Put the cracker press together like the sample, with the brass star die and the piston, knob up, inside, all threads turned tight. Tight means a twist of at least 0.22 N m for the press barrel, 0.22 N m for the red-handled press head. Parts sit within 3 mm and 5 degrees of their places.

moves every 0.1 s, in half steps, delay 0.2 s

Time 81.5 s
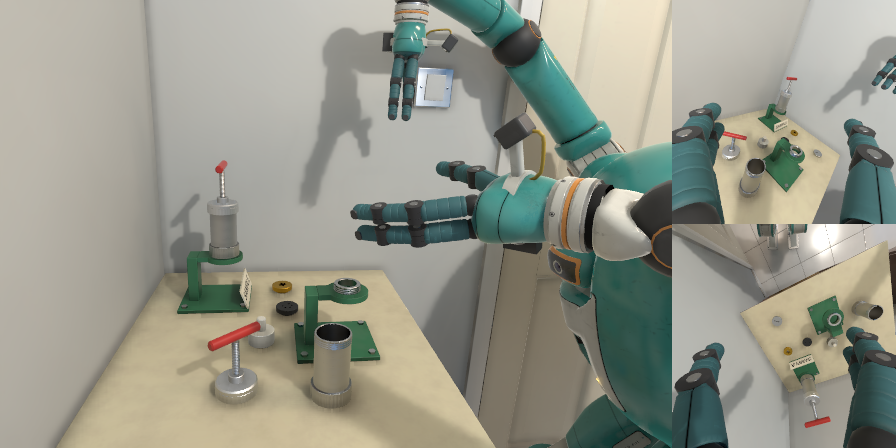C515 R531501454500600500475500403126t500425646i512574647m488574647e593464489 L521522363430507572567471568126t500575645i512426647m488426647e618552286

hold
B500502498
B499506492
B497512484
B496517476
B495523469
B494528464
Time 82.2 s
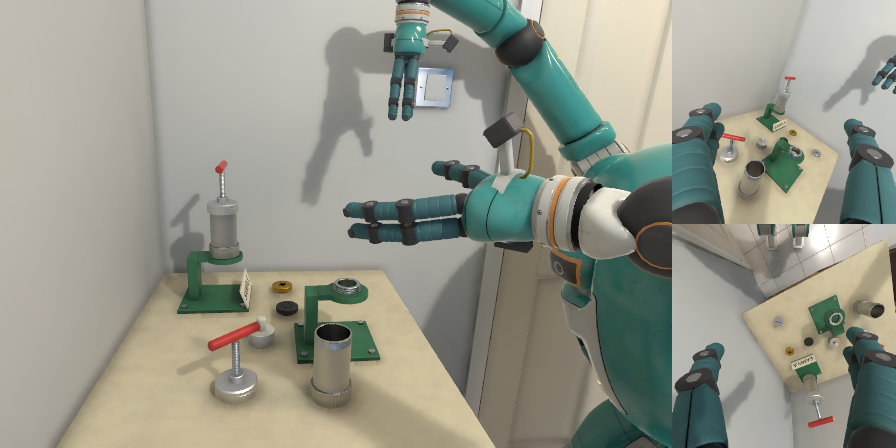C515 R532501454500600500472500404126t500425646i512574647m488574647e595464488 L519522364433507574569471566126t500575645i512426647m488426647e615552285

B494531459
B493534454
B493536451
B493537451
B493536452
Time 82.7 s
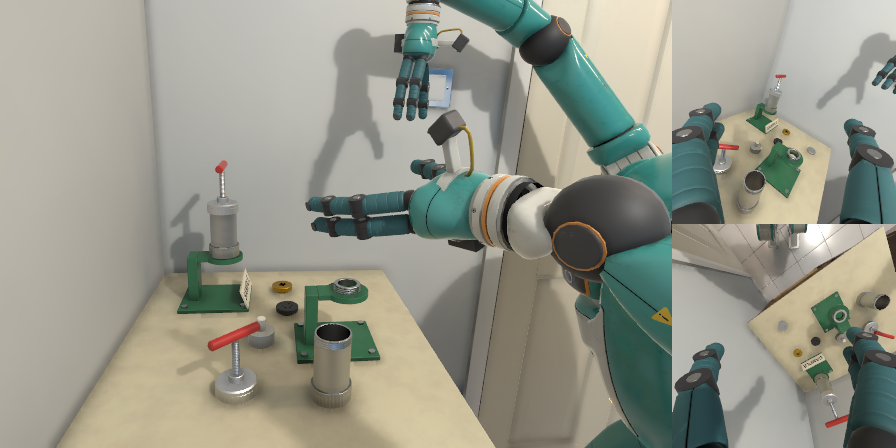C515 R537501455500600500458500409126t500425646i512574647m488574647e603464480 L511522367445507583578471555126t500575645i512426647m488426647e595552275

B493535453
B494533455
B494530460
B495525466
B496521472
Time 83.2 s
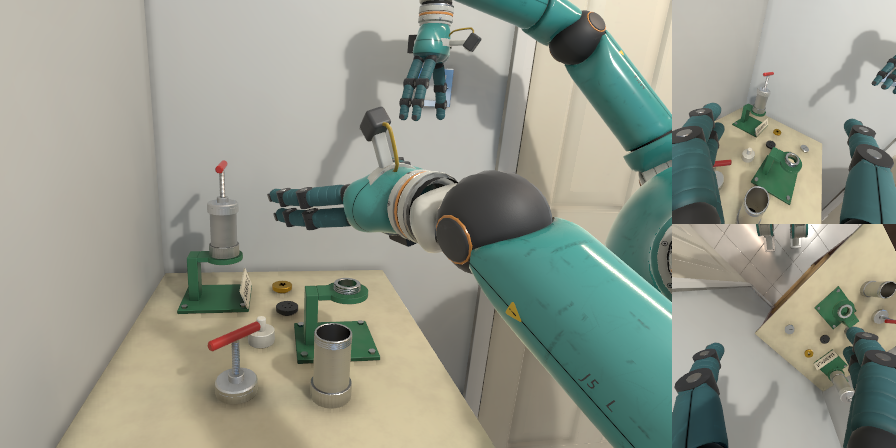C515 R542501454500600500443500418126t500425646i512574647m488574647e612464467 L501522372460507591587471540126t500575645i512426647m488426647e568552267

B497515479
B497510486
hold
hold
hold
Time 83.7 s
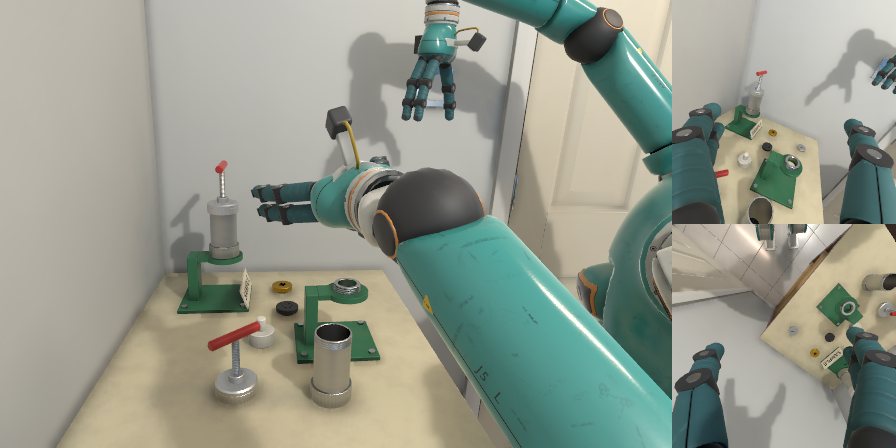C515 R545501453500600500436500423126t500425646i512574647m488574647e616464460 L497522376468507594590471533126t500575645i512426647m488426647e553552265

hold
hold
hold
hold
hold
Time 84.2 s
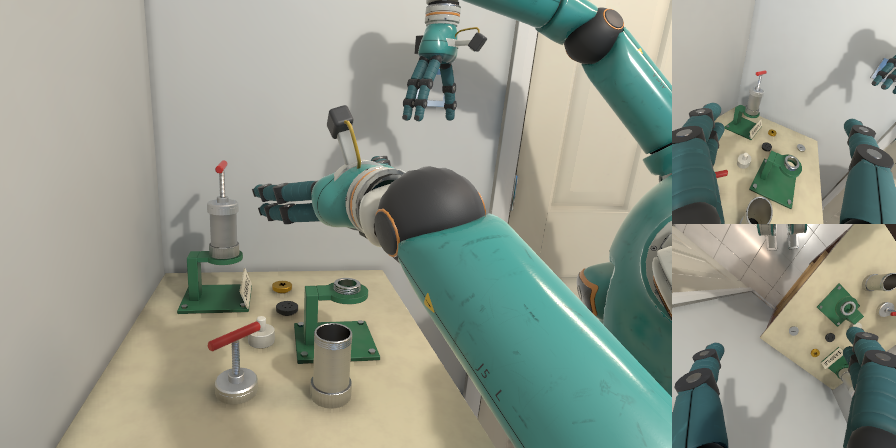C515 R545501454500600500436500423126t500425646i512574647m488574647e616464460 L497522376468507594590471533126t500575645i512426647m488426647e553552265

L500506510498498500500t500496500i500504500m500504500
L497514524496494500500t500488500i500512500m500512500
L492524540492488498500t500488500i500512500m500512500
L490532552488486497500t500490500i500511500m500511500e472426507
Re502500500 L489536560488484497500t500493500i500511500m500511500e449460526
Re502500500 L485538565488482497500t500494500i500511500m500511500e430488545
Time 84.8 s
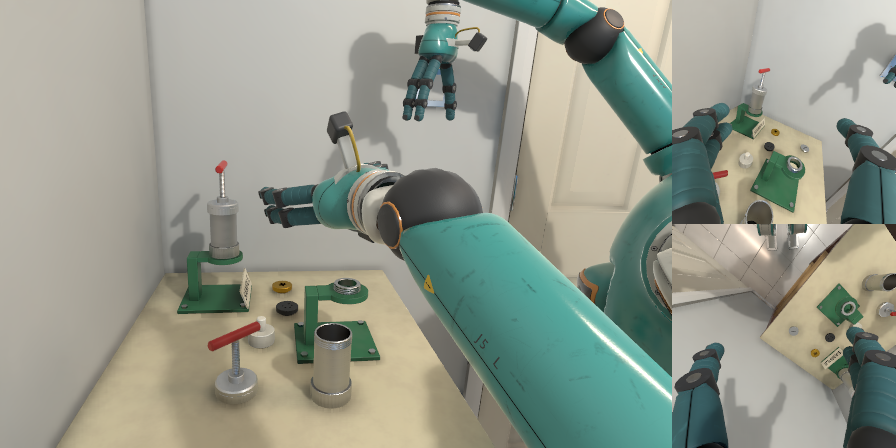C515 R545501454500600500436500423126t500425646i512574647m488574647e616464460 L496525380463510592588472538111t500565646i512436647m488436647e551544265

L479538569488478499500t500495500i500511500m500511500
L483532559488482499500t500494500i500504500m500504500
L490522542492486500500t500493500i500504500m500504500
L497518530494490500500t500492500i500504500m500504500
L499518530494490500500t500499500
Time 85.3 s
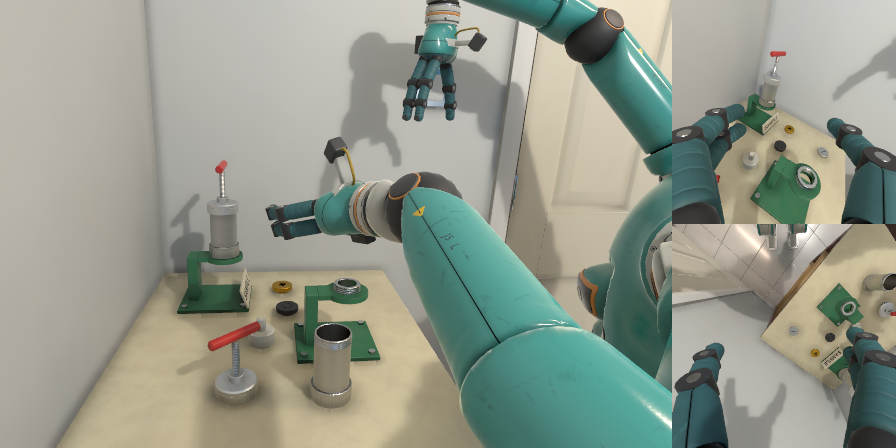C515 R545501454500600500436500423126t500425646i512574647m488574647e616464459 L492535397450522584581476554087t500555646i512451647m488451647e534536276

L497518530494490498500t500503500i500500499m500500499e469462533
Re500500502 L495518528494490498500t500498500i500501500m500501500e468484537
Re500500500 L495518528494490500500t500495499e464510540
Re498500500 L495520530494490500500t500487499i500510500m500510500e460526548
L497524532494490498500t500500499i500501500m500501500e460542554
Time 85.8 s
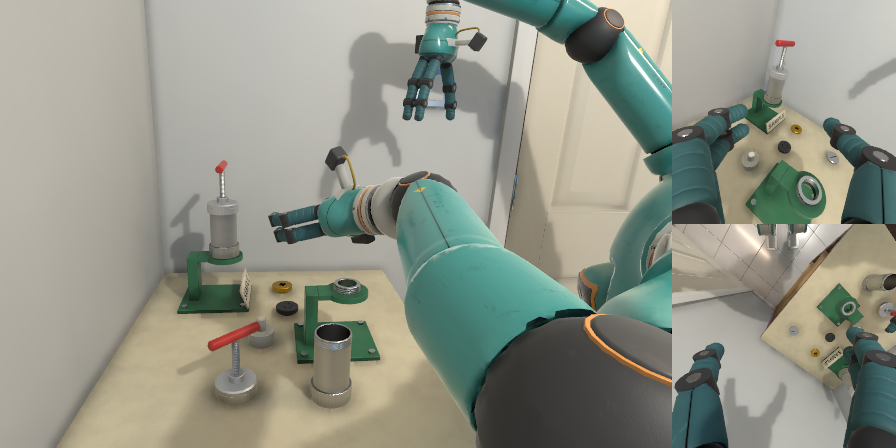C515 R545501454500600500436500423126t500425646i512574647m488574647e616464460 L491540405443527577575479563081t500552646i512454646m488454646e525529285

L499524534492490498500t500501500e459560562
L498524536492490498500i500496500m500496500e461568570
L498526536492490498500
L494534552488484497500
L489550578484476497500
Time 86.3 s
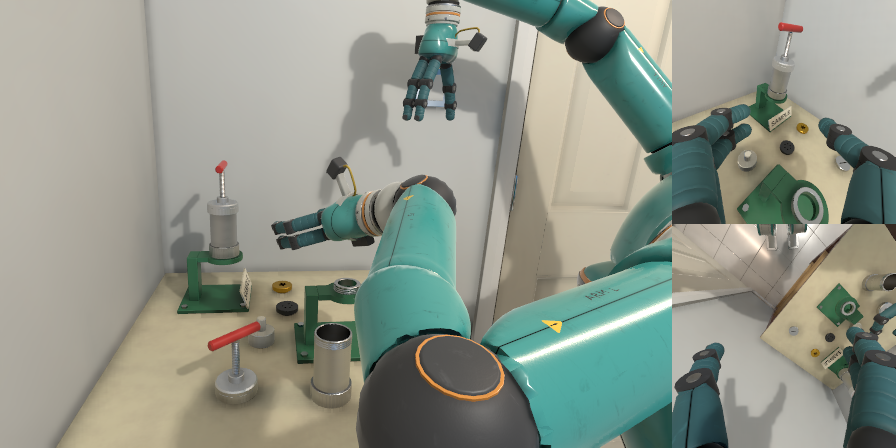C515 R545501454500600500436500423126t500425646i512574647m488574647e616464460 L490547414436533570569482571074t500547645i512456647m488456647e515541300

L488564598480472495500
L486564601480470497500e502578678
L486562599480470497500e534590674
L486566597478470495500e559588667
L486570595478470495500e567560653
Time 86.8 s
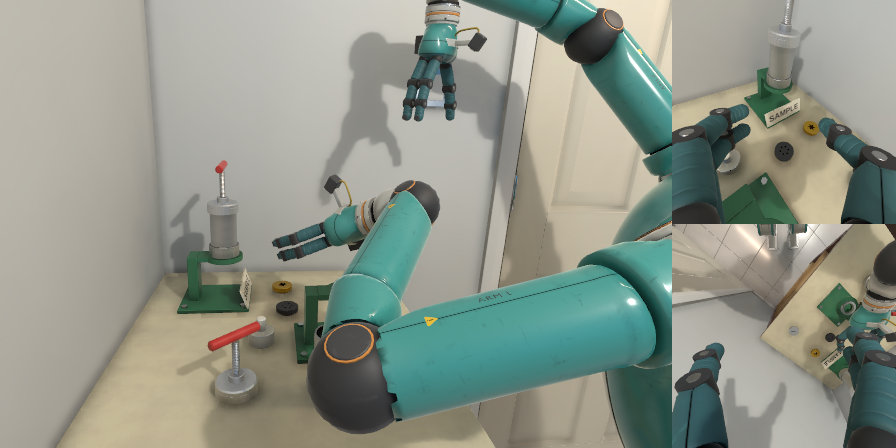C515 R545501454500600500436500423126t500425646i512574647m488574647e616464460 L487560434425543550552493585074t500547645i512455647m488455647e508559338

L484574595478470495500e568532637
L486572585480474497500e561506617
L489568572484476497500e552490594
L490552548488482499500
L491538528492488500500
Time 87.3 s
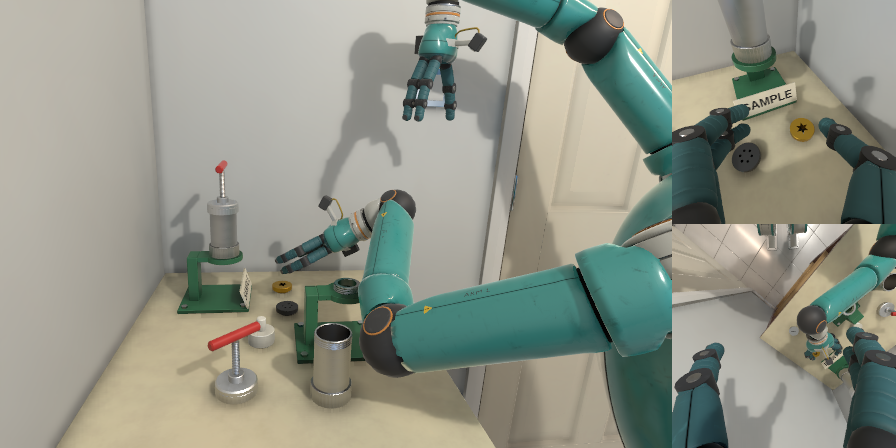C515 R545501454500600500436500423126t500425646i512574647m488574647e616464460 L483577459417552519529510595074t500547645i512455647m488455647e524572377

L493522512
hold
hold
hold
L498502500500500498500
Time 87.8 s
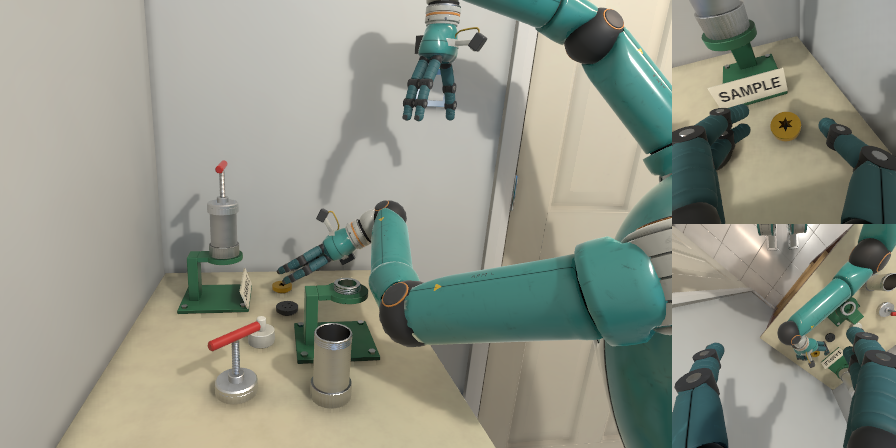C515 R545501454500600500436500423126t500425646i512574647m488574647e616464460 L482585467416553508519516597074t500547645i512455647m488455647e530569388

hold
L498502502t500495500i500505500m500505500
L494510502
L486520501t500490500i500510500m500510500
L480532503t500495500i500505500m500505500
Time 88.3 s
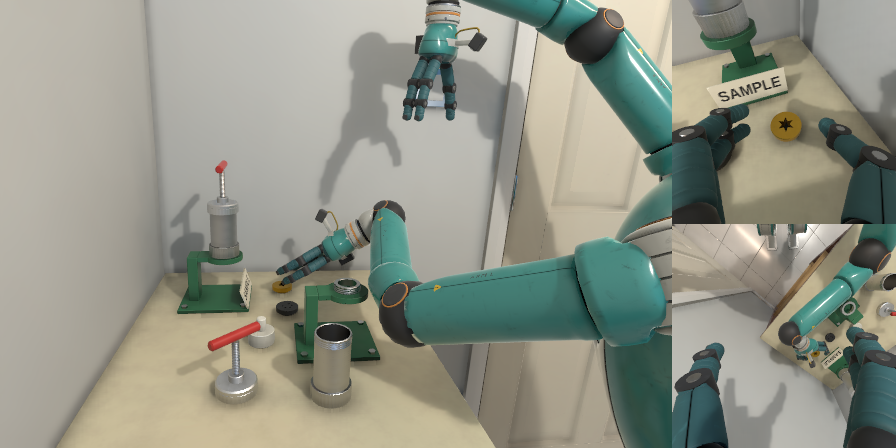C515 R545501454500600500436500423126t500425646i512574647m488574647e616464460 L481586467416554508519516597073t500546645i512456647m488456647e530569388

L478536503t500495500i500505500m500505500
L484528501t500496500i500503500m500503500
L490520500t500499500i500501500m500501500
Lt500496500i500503500m500503500
Lt500499500i500501500m500501500
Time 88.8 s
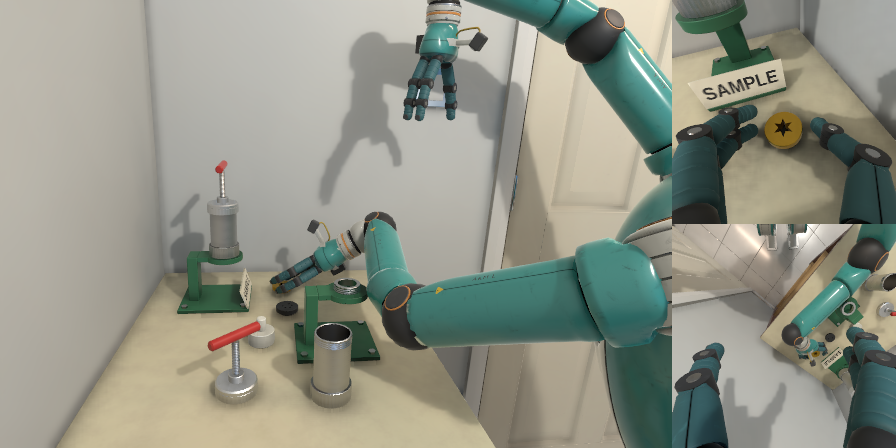C515 R545501454500600500436500423126t500425646i512574647m488574647e616464460 L477592467416554508519516597055t500537645i512464647m488464647e531571388

hold
hold
Lt500494500i500506500m500506500
Lt500488500i500512500m500512500
Lt500488500i500512500m500512500
hold
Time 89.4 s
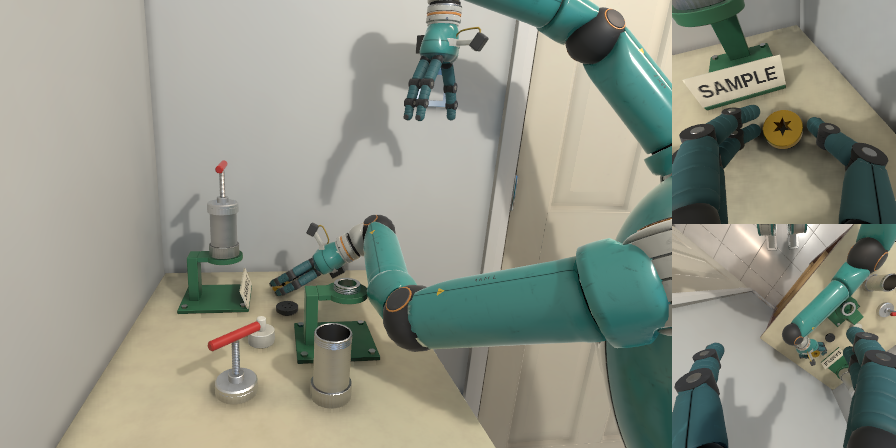C515 R545501454500600500436500423126t500425646i512574647m488574647e616464460 L477593467416554508520516597046t500532646i512468647m488468647e531571388

Lt500497498i500500499m500504498
Lt500493497i500501498m500508497
Lt500488495i500504497m500511496
Li500505498
L496498498t500488497i500505499m500514497
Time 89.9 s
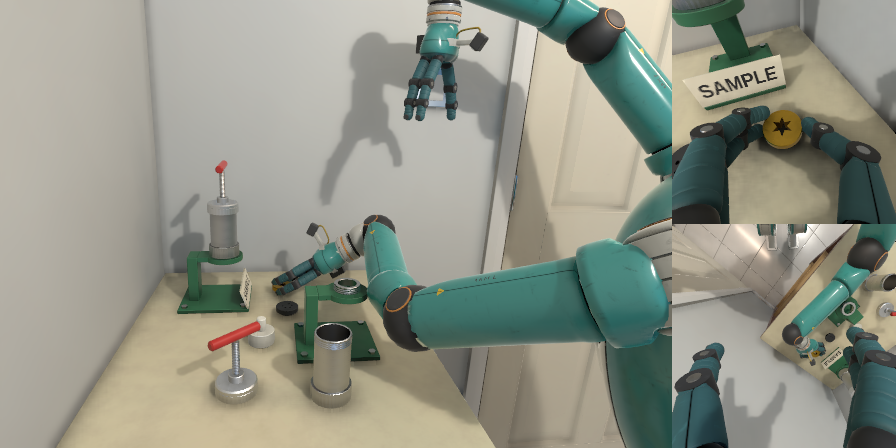C515 R545501454500600500436500423126t500425646i512574647m488574647e616464460 L477593467416554508520516597035t500526645i512478645m488471647e531571388

L496490498500504500500
L498474492500512500500t500490498m500516496
L503454476500524500500i500502500m500517496e460504444
L508444456500536500500e448508416
L498504500500500500500
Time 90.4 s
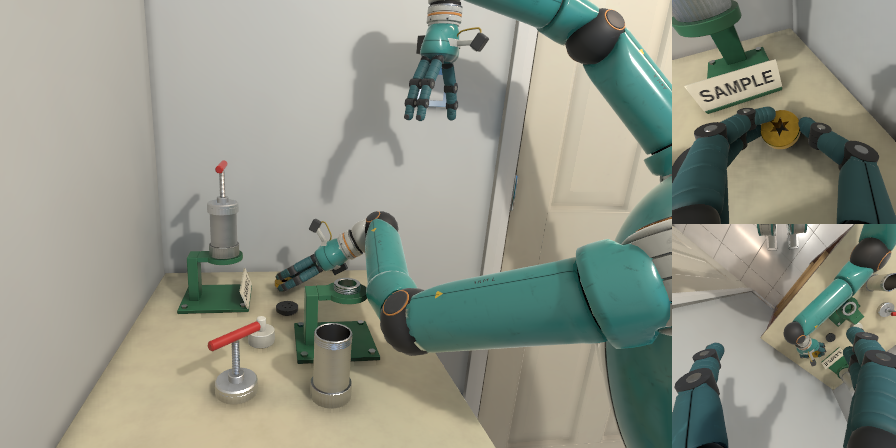C515 R546501454500600500436500423126t500425646i512574647m488574647e616464460 L478590467417554513525516596030t500524645i512483644m488470647e530572386

hold
hold
hold
hold
L502500500
L510498498
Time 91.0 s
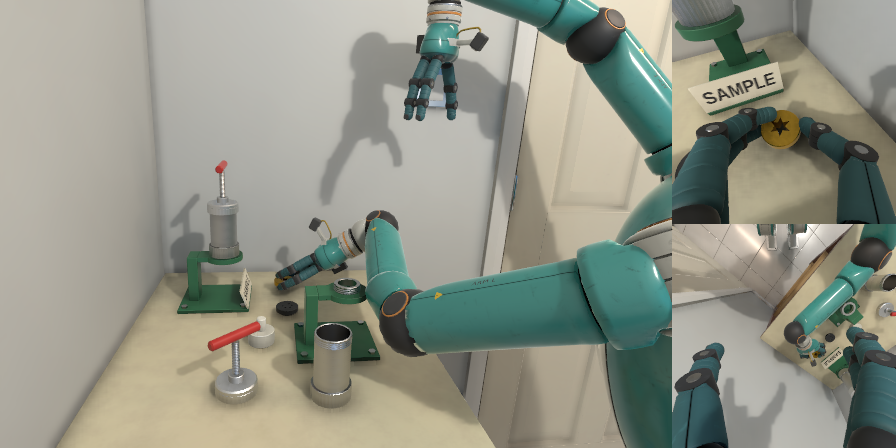C515 R545501453500600500436500423126t500425646i512574647m488574647e616464460 L478590467417554513525516596030t500524645i512485644m488470647e530572386

L514496497
L512494497
hold
hold
hold
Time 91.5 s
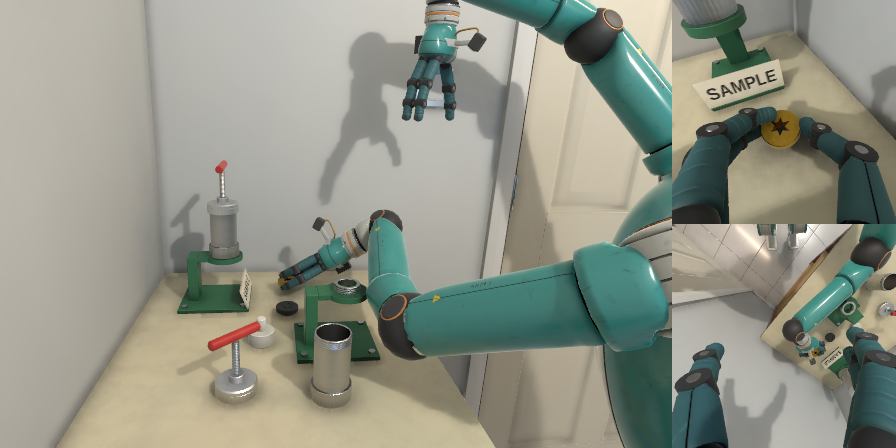C515 R545501454500600500436500423126t500425646i512574647m488574647e616464460 L481590467417554513525516596030t500524645i512485644m488470647e530573385

hold
R502494500 L500492500e512504503
R504476496502500502500e502488504 L500472500502500502500e538508508
R506454494e504474502 L500450500e562494513
R508440494502500502500e502464492 L498438498502500502500e571474515
R506438494502500502500e499464484 L500436498e571460515
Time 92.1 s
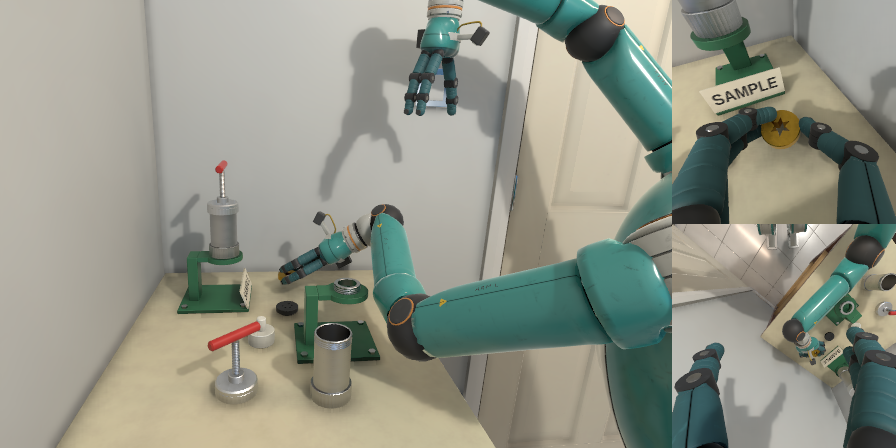C515 R545497453499600501436500423126t500425646i512574647m488574647e616463460 L481585467416553513525515596030t500524645i512485644m488470647e533573386

R500452498e495472480 L502452496e565454513
R496464502e489482475 L502468498e562448511
R492482506498500498500e485492471 L502490500498500500500e560442507
R487506511496500496500e479510479 L504518498496500496500e548460508
R490516510e482516493 L502526498496500496500e526488505
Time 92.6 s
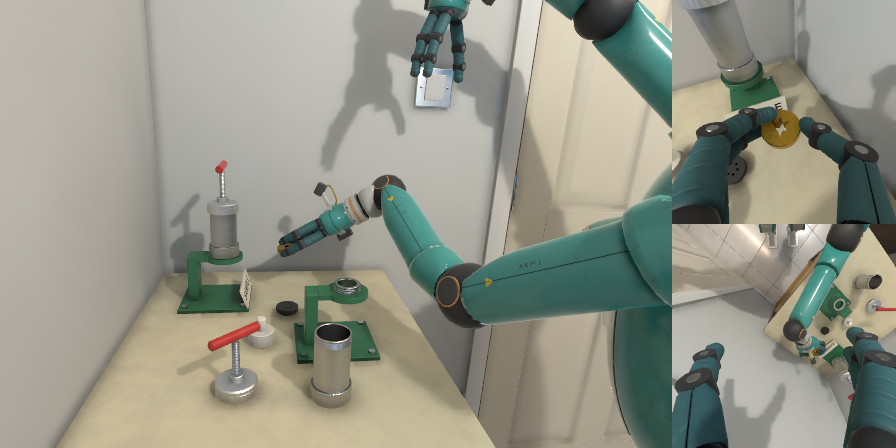C515 R546483452498600502436500423126t500425646i512574647m488574647e616455455 L480570467416552514525514596030t500524645i512485644m488470647e551562390

hold
L498496502t500489497m500518495
hold
R504496496500500500500 L502492498
L500488498500504500500
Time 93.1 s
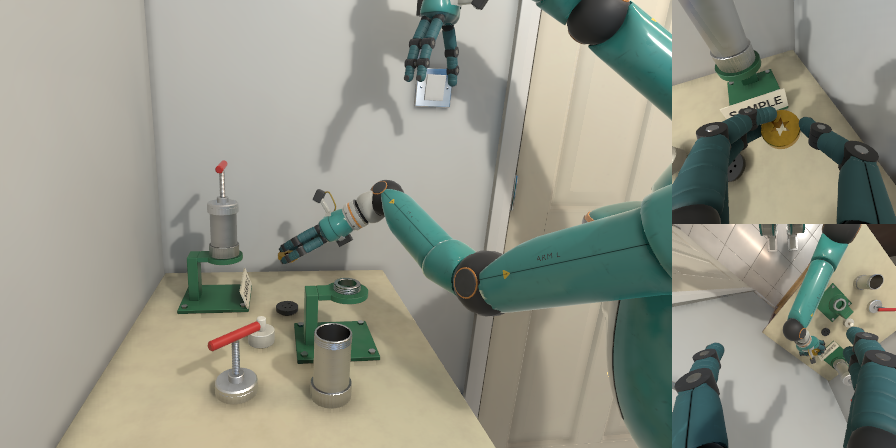C515 R545485454500600500436500423126t500425646i512574647m488574647e613457453 L480574467417554513525516596030t500524645i512485644m488470647e557558391

L500476498500510500500
L502454492500524500500
L505432484500540500500
L509420472502556500500
L514420463502568500500e463536434
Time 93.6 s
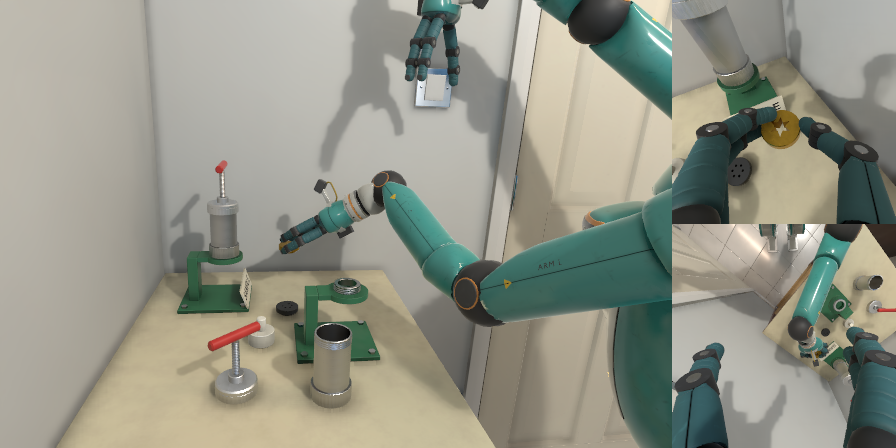C515 R545485454500600500436500423126t500425646i512574647m488574647e613457453 L481567466419554523537516591030t500524645i512485644m488470647e556561389

L524438447500572502500e457536420
L537460434500574502500e460536412
L547480422500576500500
L552492412500576500500
L552496410500576500500
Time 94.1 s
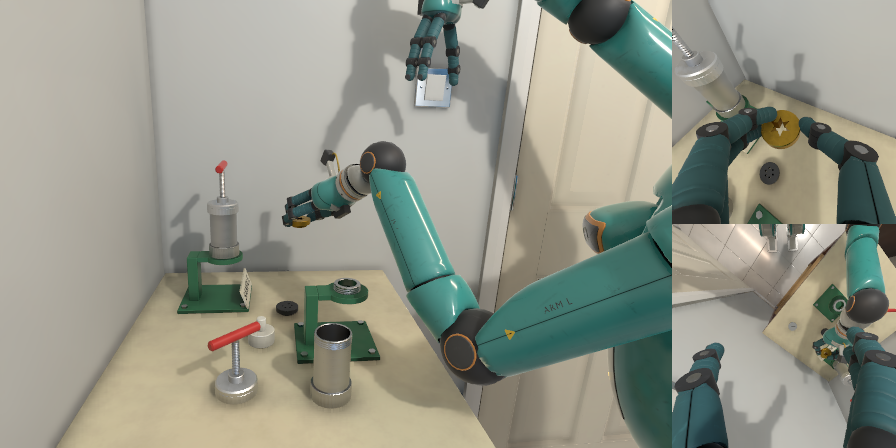C515 R545485454500600500436500423126t500425646i512574647m488574647e613457453 L489552453448554566584516552030t500524645i512485644m488470647e548571370

L552500412500576500500
L552512416500576500500
L547526422500576498500
L539538434498570498500
L530544447500562498500
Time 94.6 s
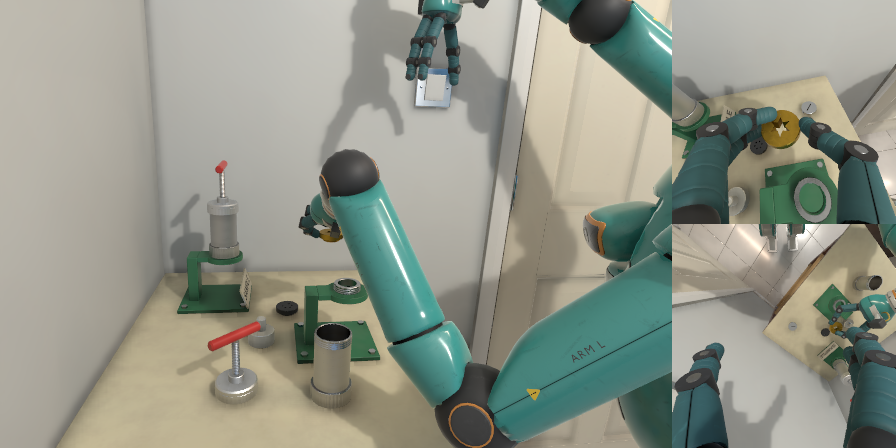C515 R545485454500600500436500423126t500425646i512574647m488574647e613457453 L505553431501554584598518487030t500524645i512485644m488470647e541576347

L522538465500546498500e484490465
L511526478500528498500e483488471
L505514488498514500500e491490484
hold
hold
